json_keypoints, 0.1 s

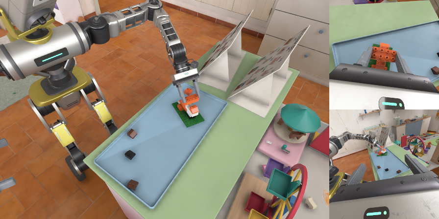R 456 -239 343, 10 98 -17, 99 -10 3, 110. L 459 398 120, 67 -18 -72, -27 -96 0, 62. Base. Camera 856 -93 774, -49 42 -76, 65 76 0
{"right": {"points": [443.5, -356.2, 362.4, 391.5, -231.9, 340.7, 520.8, -245.1, 344.4]}, "left": {"points": [378.3, 420.4, 206.8, 447.7, 358.5, 120.4, 469.6, 438.0, 120.5]}, "base": [0.0, 0.0, 0.000]}

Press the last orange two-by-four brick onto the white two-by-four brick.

{"right": {"points": [443.4, -356.3, 362.4, 391.4, -232.0, 340.7, 520.7, -245.2, 344.4]}, "left": {"points": [378.5, 420.1, 203.6, 449.1, 362.9, 117.2, 468.4, 432.9, 117.2]}}
